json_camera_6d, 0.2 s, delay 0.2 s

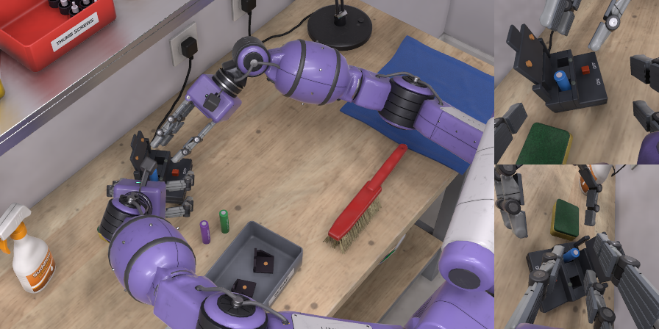R -155 -38 1534, -66 72 23, -72 -69 10, 36. L -186 43 1530, 12 -23 97, 99 8 -11, 128. Camera 2201, -3 -63 -78
{"right": {"position": [-0.155, -0.038, 1.534], "rotation": [-0.224, 0.099, -0.970, -0.720, -0.687, 0.096], "gripper": 0.036}, "left": {"position": [-0.186, 0.043, 1.530], "rotation": [0.056, -0.971, -0.234, 0.991, 0.083, -0.106], "gripper": 0.128}}

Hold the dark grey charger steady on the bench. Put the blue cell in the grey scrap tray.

{"right": {"position": [-0.176, -0.014, 1.551], "rotation": [-0.229, 0.087, -0.969, -0.719, -0.687, 0.108], "gripper": 0.023}, "left": {"position": [-0.187, 0.045, 1.572], "rotation": [0.079, -0.945, -0.316, 0.989, 0.114, -0.094], "gripper": 0.128}}
